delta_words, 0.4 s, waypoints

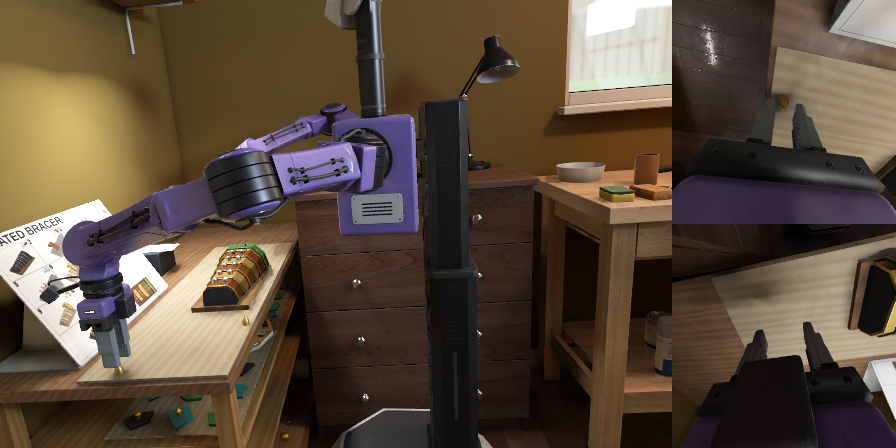R -276 314 1444, 0 100 0, -5 0 -100, 53. L -434 400 762, 0 100 0, 5 0 100, 27. Base. Camera 444, -2 24 97, 100 8 0

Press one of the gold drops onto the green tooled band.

R right 0 L left 1 down 23
